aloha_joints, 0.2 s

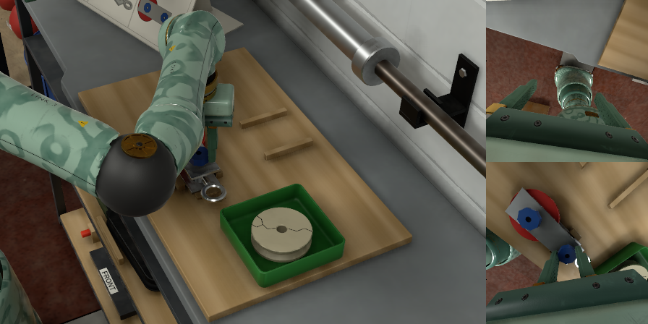R joints 82 62 -80 118 -135 106 146, 441 -280 75, 3 1 -100, 83 -56 2, 31. L joints 120 43 -94 140 139 -103 127, 316 146 201, 0 0 -100, 0 -100 0, 110. Torso joints 284. Camera 14 -1127 909, 38 64 -67, 86 -50 2
[2.093, 0.757, -1.645, 2.442, 2.427, -1.794, 2.223, 1.00, 1.436, 1.079, -1.404, 2.062, -2.351, 1.848, 2.553, 0.29, 0.284]

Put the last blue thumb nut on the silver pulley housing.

[2.093, 0.758, -1.645, 2.442, 2.426, -1.794, 2.222, 1.00, 1.443, 1.080, -1.412, 2.060, -2.349, 1.842, 2.501, 0.41, 0.284]
